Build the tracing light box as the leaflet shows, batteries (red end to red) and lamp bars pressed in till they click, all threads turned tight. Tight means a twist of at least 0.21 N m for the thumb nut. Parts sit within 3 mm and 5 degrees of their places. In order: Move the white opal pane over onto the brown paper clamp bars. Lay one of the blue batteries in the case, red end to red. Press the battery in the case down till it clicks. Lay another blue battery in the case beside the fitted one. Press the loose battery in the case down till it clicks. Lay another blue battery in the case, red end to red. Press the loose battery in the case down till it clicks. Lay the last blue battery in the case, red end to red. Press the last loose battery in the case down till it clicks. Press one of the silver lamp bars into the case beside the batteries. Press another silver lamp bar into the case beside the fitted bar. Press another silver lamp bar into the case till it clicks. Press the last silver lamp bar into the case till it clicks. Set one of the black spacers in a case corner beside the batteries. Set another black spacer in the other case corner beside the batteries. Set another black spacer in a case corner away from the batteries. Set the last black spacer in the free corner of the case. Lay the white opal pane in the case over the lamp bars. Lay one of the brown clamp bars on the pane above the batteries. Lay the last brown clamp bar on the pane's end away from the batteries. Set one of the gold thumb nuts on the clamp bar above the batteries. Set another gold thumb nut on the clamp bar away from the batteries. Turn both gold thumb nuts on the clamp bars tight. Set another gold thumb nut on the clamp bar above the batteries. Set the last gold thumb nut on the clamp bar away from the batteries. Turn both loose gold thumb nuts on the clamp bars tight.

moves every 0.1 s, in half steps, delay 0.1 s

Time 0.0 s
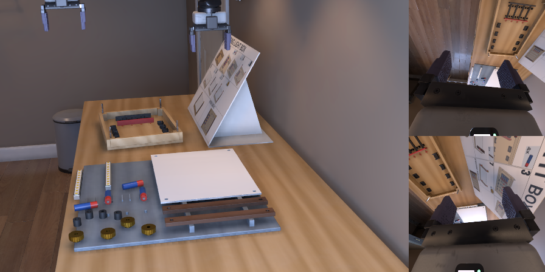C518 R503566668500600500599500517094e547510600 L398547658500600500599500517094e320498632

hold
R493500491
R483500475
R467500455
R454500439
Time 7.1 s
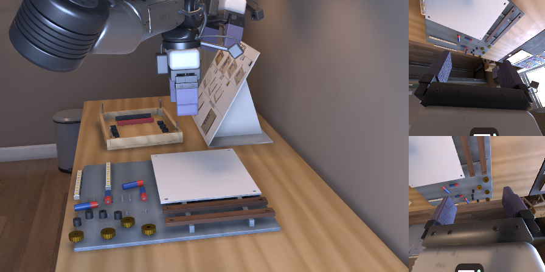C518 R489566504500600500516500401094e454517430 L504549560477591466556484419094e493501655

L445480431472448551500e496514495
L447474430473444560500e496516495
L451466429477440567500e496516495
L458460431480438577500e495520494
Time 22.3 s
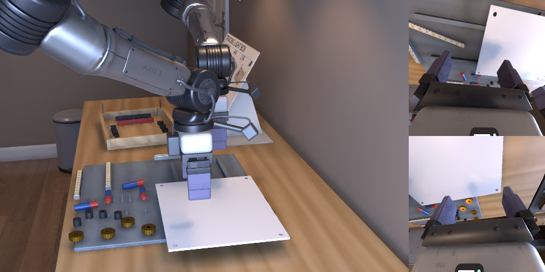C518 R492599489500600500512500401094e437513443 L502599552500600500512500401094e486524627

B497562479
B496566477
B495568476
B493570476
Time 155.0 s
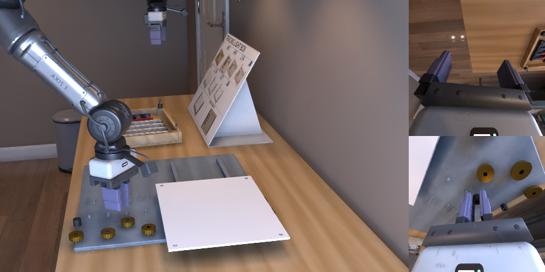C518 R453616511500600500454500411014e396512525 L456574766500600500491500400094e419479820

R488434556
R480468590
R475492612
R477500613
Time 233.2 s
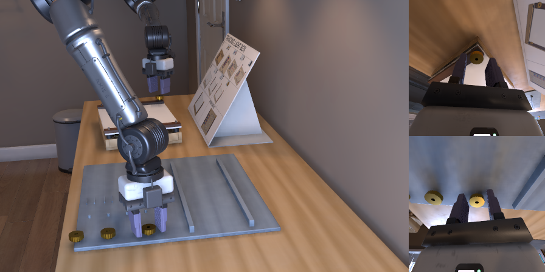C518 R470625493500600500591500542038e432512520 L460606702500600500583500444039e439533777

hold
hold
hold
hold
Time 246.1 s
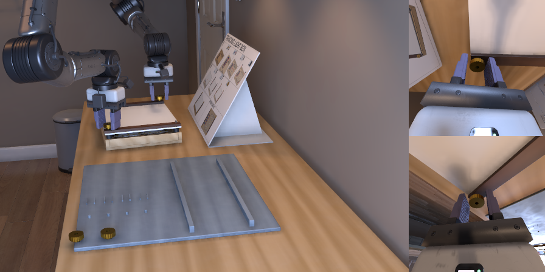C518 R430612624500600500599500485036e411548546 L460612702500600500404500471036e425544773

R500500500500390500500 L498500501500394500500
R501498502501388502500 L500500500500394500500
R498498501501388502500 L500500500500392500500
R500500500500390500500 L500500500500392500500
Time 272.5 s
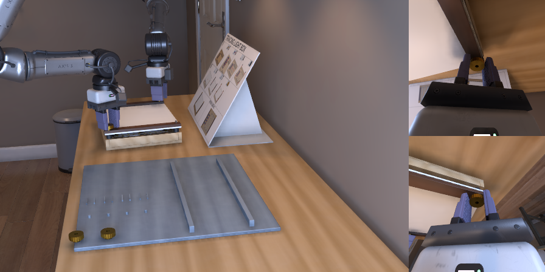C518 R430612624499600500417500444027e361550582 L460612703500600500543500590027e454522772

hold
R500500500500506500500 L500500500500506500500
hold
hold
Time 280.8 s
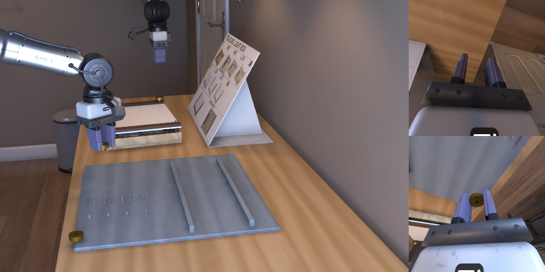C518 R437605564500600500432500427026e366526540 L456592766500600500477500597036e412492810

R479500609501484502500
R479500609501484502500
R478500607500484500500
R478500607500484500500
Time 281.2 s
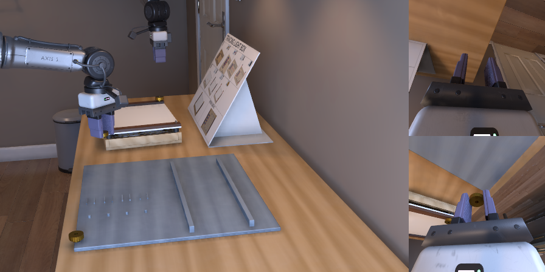C518 R432605590500600500442500419026e363536552 L456592766500600500477500597036e412492810

R478500607500484500500e500540551
R478500607500484500500
R479500609503484500500
R479502609503484500500
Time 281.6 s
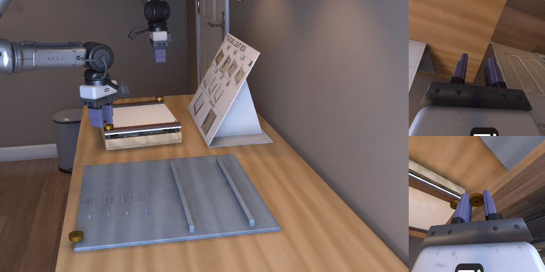C518 R428605613500600500452500412026e363544564 L456592766500600500477500597036e412492810

R478502607500484500500
R478500607500484500500
R478500607500484500500e509530569
R480500606500484500500e512528570
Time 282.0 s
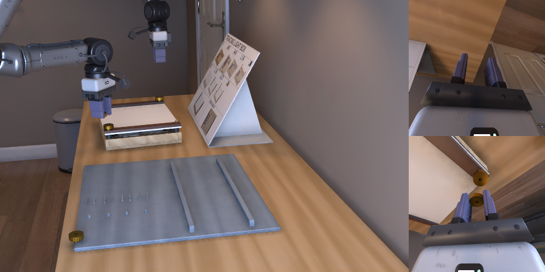C518 R423605636501600500463500407026e364551580 L456592766500600500477500597036e412492810

R480500606501484502500e512526572
R478500607501484502500e510522577
R478500607500484500500e513518577
R478500607500484500500
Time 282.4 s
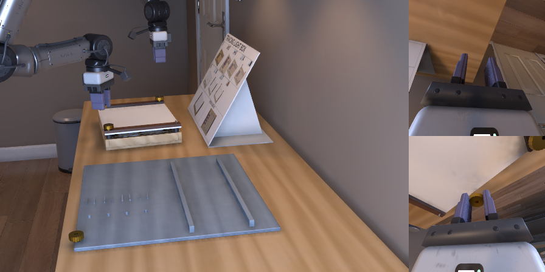C518 R420605655500600500473500404026e366555591 L456592766500600500477500597036e412492810

R478500607501484502500
R479500609501484502500
R481498605502484499500
R483498591502486499500e527508560
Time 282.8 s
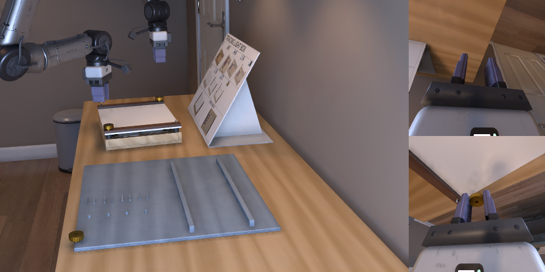C518 R415605681500600500486500401026e370558613 L456592766500600500477500597036e412492810

R483500572500490500500e541514539
R493500539500494500500e534512517
hold
R499500498501500502500
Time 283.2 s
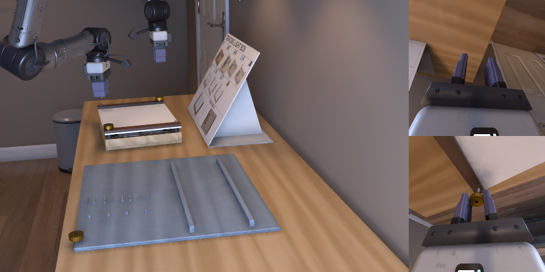C518 R413605691501600500491500400026e376560618 L456591766500600500477500597036e412492810

hold
hold
hold
hold
R499504498
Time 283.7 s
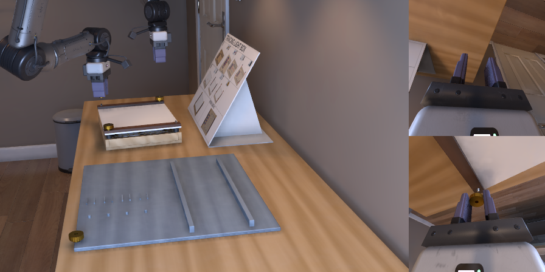C518 R413605691500600500491500400026e376560618 L456592765500600500477500597036e412492810

R498508497
R498518497
R499526498
R500526500
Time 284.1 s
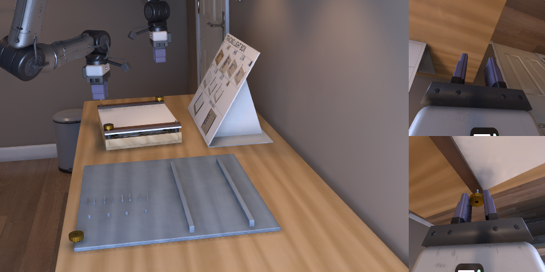C518 R412609691500600500491500400026e376560617 L456592765500600500477500597036e412492810

R500520500
hold
R500502500
R500502500
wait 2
R500502500500546500500e494498502
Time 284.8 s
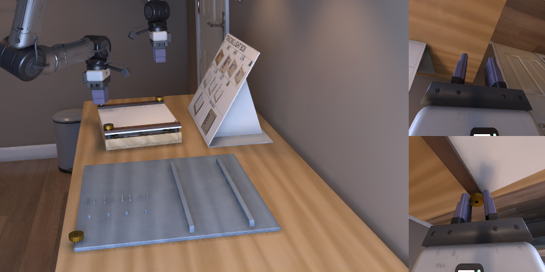C518 R412611691500600500491500400026e377560617 L456592766500600500477500597036e412492810

R500502500500592500500e496498501
R500502500500614500500e500500500
R500502500500608500512e497498500
R499502498500568500500
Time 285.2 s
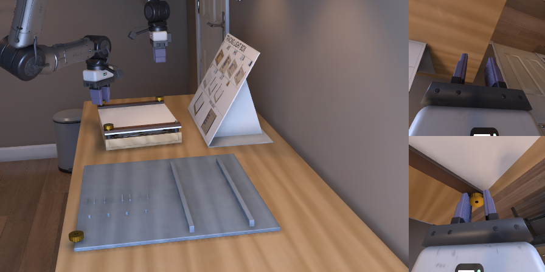C518 R413611691500600500434500425026e376560618 L456592766500600500477500597036e412492810

R499502498500526500500
hold
hold
hold
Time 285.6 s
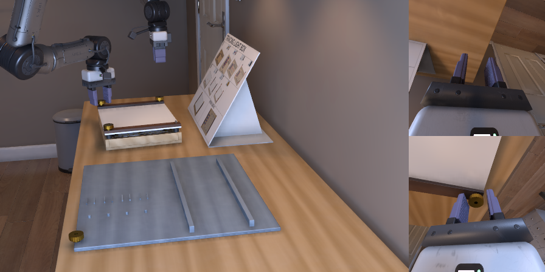C518 R412611690500600500420500440038e375559618 L456592766500600500477500597036e412492810

hold
R501480494500502500500 L500500500500454500500
R502460480500506500500e490498485 L500500500500408500500
R506464447500514500500 L499500498498388501500
R513480410500524500500 L500500500500386500500
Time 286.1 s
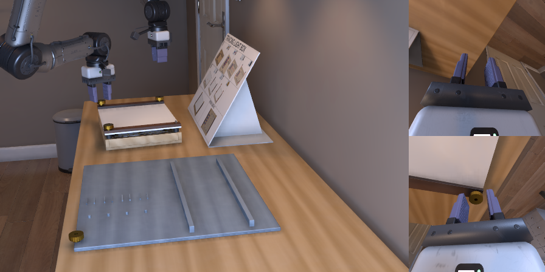C518 R413607689500600500419500442038e374559617 L456592766500600500447500585036e411493810

R515492391500532500500 L500502500500386500500e494506499
R513498388500532500500 L500502500500386500500
R514500389499532498500e470482421 L500500500500386500500
R515500388499532498500e473480422 L498500497500390500500
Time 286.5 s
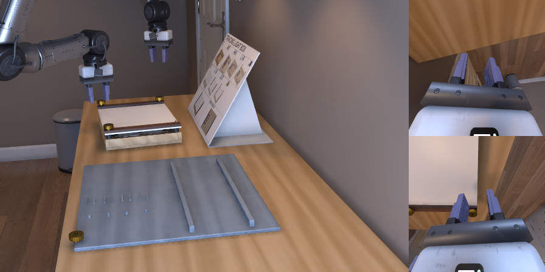C518 R415604668500600500409500459038e366556603 L456592766500600500402500518036e410494810

R514500386500532500500e474474426 L491502482500418500500
R514500389500532500500e472470430 L482506468500448500500
R514502386499534498500e476468432 L476508458500460500500
R515502388499532498500e479466435 L474508454500462500500
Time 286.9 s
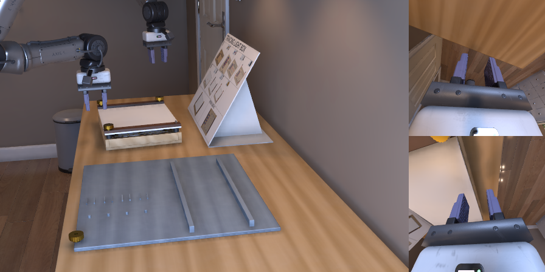C518 R418604644500600501402500482038e360551586 L454592762500600500409500458036e409497809

R514500389500532500500e481462438 L475506453500462500500
R514500389498532501500e482462443 L475508453498462501500
R513500388498532501500e483460444 L474508454498462501500
R514500389500532500500e486460447 L474508454500462500500
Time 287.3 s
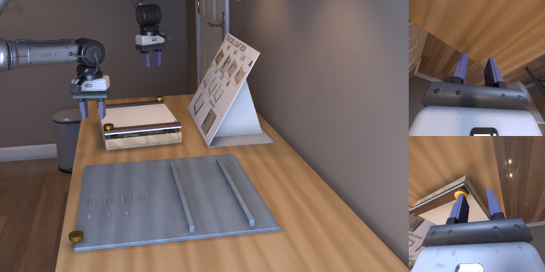C518 R421605617500600500400500509038e355541570 L448594751500600500427500432036e410502807

R514500389500532500500e487460449 L475508453500462500500
R515500388499532498500e491462453 L475508453500462500500
R515500388499532498500e492464458 L475508456500462500500
R513502388498532501500e496466463 L474508454500462500500
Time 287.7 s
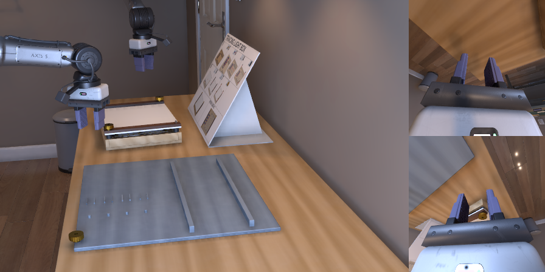C518 R424604597500600500404500530038e353534562 L443595743500600500445500416036e411507805

R514500389498532501500e498470466 L475508456500462500500
R515500388500532500500e499472470 L475508456500460500500
R514500389500532500500e502478473 L474508454500460500500
R513500388499532498500e504480473 L475508453500462500500
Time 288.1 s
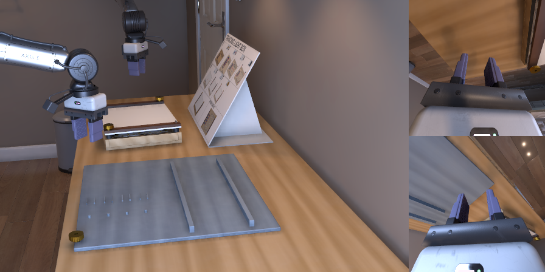C518 R427604570500600501416499554038e353527553 L437597732500600500475500403036e412517801

R515500388499532498500e508490481 L475508453500462500500
R514500386498534501500e505510503 L474508454500462500503
R514500389498532501500e511518507 L474508454500462500500
R512502390500532500500e519512492 L475508456500462500500
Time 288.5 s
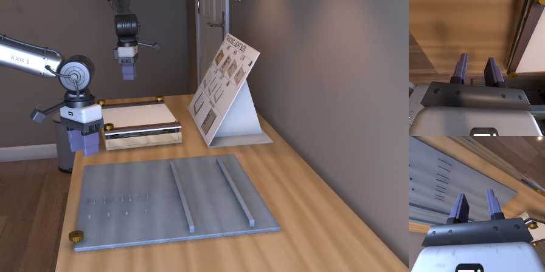C518 R429604546500600500431500573038e355527552 L431599722500600500503500400036e411526796

R513500388499532498500e527504479 L475508453500462500500
R515500388499532498500e533506474 L475508453500462500500
R515500388498532501500e539508472 L474508454500462500500
R515500388498532501503e543508471 L474508454500462500500
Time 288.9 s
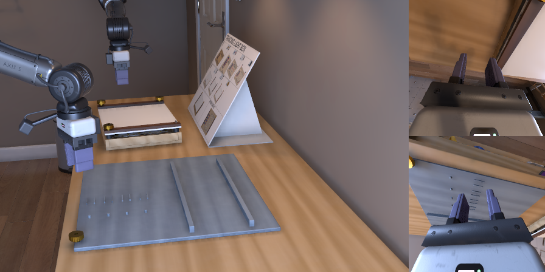C518 R432605525500600500448500585038e359528548 L427600714500600500527500404039e410533791

R514498389498532501500e547506470 L474508454500462500500
R514502389500532500500e552506469 L475508456500462500500
R513514395500530500500e559510471 L475508456500462500500
R512528406497528500500e565516476 L475508453500462500500
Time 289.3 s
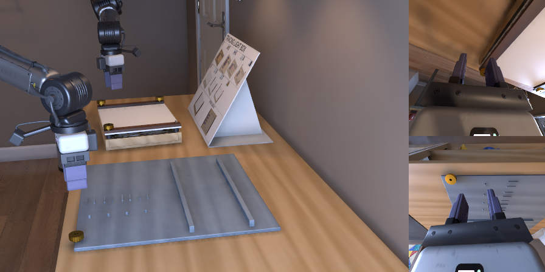C518 R435605499500600501472499596041e373530539 L420602703500600501556500417039e405544781

R508540440497518500500 L474508454500462500500
R503546475498508501500 L475510456500462500500
R499534496 L477514462500466500500
L482516468499472498500e481524469
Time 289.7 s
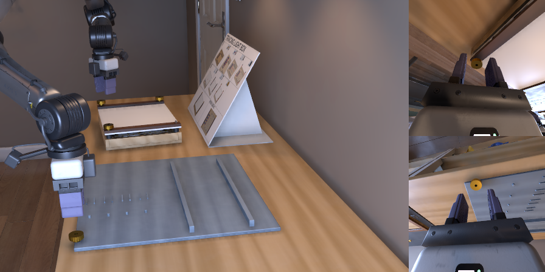C518 R436613488500600500484500599041e381534538 L415604694500600501577501436039e398551772

L489512480499484498500
hold
hold
hold
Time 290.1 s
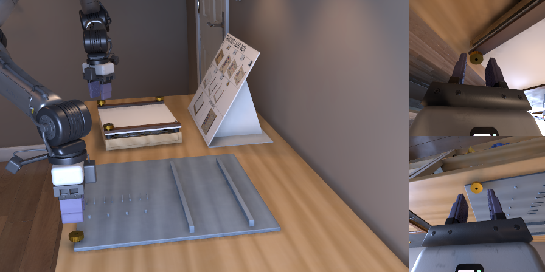C518 R436614488500600500483500599041e381534538 L413607690500600500583500444039e397553770

hold
R500514500
R500528500
R500536500
